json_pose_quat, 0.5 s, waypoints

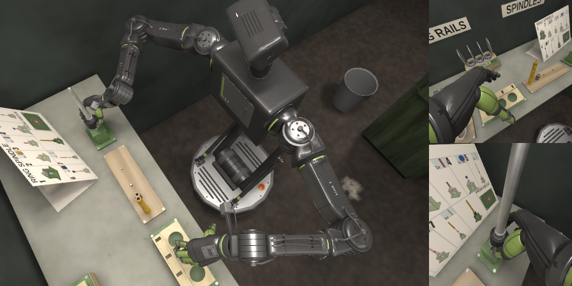R 522 -346 935, 47 13 -87, 31 -95 2, 52, tips 15 13 124, 24 80 126, 7 80 125, -10 41 61, -21 39 55. L 457 268 1090, -8 -43 -90, -98 18 0, 96, tips 15 12 123, 21 -106 124, 4 -106 125, -13 -107 122, -28 -104 102. Base. Camera 513 366 2005, -28 -30 -91, -80 60 5
{"right": {"position": [0.522, -0.346, 0.935], "rotation": [0.030, -0.955, -0.152, -0.252], "gripper": 0.052, "thumb": [0.015, 0.013, 0.124], "index": [0.024, 0.080, 0.126], "middle": [0.007, 0.080, 0.125], "ring": [-0.010, 0.041, 0.061], "little": [-0.021, 0.039, 0.055]}, "left": {"position": [0.457, 0.268, 1.090], "rotation": [0.174, 0.622, -0.750, 0.143], "gripper": 0.096, "thumb": [0.015, 0.012, 0.123], "index": [0.021, -0.106, 0.124], "middle": [0.004, -0.106, 0.125], "ring": [-0.013, -0.107, 0.122], "little": [-0.028, -0.104, 0.102]}, "base": [0.000, 0.000, 0.000]}

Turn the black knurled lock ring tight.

{"right": {"position": [0.522, -0.349, 0.934], "rotation": [0.129, -0.820, -0.513, -0.220], "gripper": 0.051, "thumb": [0.015, 0.014, 0.124], "ring": [-0.010, 0.040, 0.066], "little": [-0.022, 0.039, 0.058]}, "left": {"position": [0.457, 0.266, 1.090], "rotation": [0.173, 0.622, -0.750, 0.143]}}
